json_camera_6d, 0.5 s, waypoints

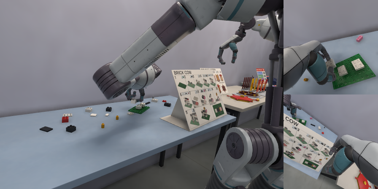R 579 -224 1167, 6 99 8, -65 -2 76, 45, tips 21 26 153, 30 90 155, 5 91 154. L -52 49 1166, -8 97 23, 95 14 -28, 13, tips 25 -34 133, 26 -80 135, 9 -55 79. Base. Camera 394, 9 -97 -24
{"right": {"position": [0.579, -0.224, 1.167], "rotation": [-0.755, 0.098, -0.648, -0.653, -0.021, 0.757], "gripper": 0.045, "thumb": [0.021, 0.026, 0.153], "index": [0.030, 0.090, 0.155], "middle": [0.005, 0.091, 0.154]}, "left": {"position": [-0.052, 0.049, 1.166], "rotation": [0.305, -0.194, 0.932, 0.949, 0.142, -0.281], "gripper": 0.013, "thumb": [0.025, -0.034, 0.133], "index": [0.026, -0.080, 0.135], "middle": [0.009, -0.055, 0.079]}, "base": [0.000, 0.000, 0.000]}

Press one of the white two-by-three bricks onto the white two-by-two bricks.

{"right": {"position": [0.579, -0.223, 1.167], "rotation": [-0.755, 0.096, -0.648, -0.653, -0.021, 0.757], "gripper": 0.045, "thumb": [0.021, 0.026, 0.153], "index": [0.030, 0.090, 0.155], "middle": [0.006, 0.091, 0.154]}, "left": {"position": [0.002, 0.048, 1.240], "rotation": [0.393, -0.188, 0.900, 0.917, 0.156, -0.367], "gripper": 0.000, "thumb": [0.026, -0.047, 0.127], "index": [0.029, -0.064, 0.128], "middle": [0.009, -0.055, 0.079]}, "base": [0.000, 0.000, 0.000]}
